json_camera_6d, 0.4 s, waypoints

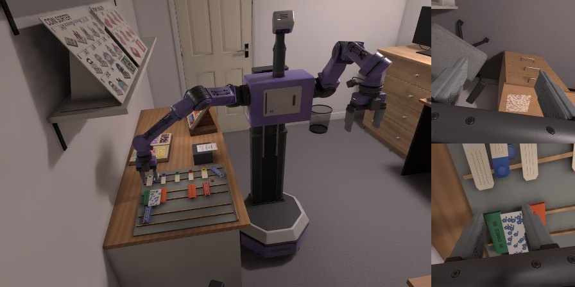R -324 178 1339, 8 86 50, 99 -12 5, 50. L 524 -64 965, 8 86 51, 99 -12 5, 94. Base. Camera 884, -8 -86 -51
{"right": {"position": [-0.324, 0.178, 1.339], "rotation": [-0.104, -0.497, 0.862, 0.991, -0.120, 0.050], "gripper": 0.050}, "left": {"position": [0.524, -0.064, 0.965], "rotation": [-0.107, -0.498, 0.861, 0.991, -0.120, 0.053], "gripper": 0.094}, "base": [0.000, 0.000, 0.000]}

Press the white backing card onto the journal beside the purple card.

{"right": {"position": [-0.319, 0.187, 1.326], "rotation": [-0.100, -0.527, 0.844, 0.992, -0.115, 0.046], "gripper": 0.068}, "left": {"position": [0.524, -0.064, 0.965], "rotation": [-0.107, -0.497, 0.861, 0.991, -0.120, 0.054], "gripper": 0.094}, "base": [0.000, 0.000, 0.000]}
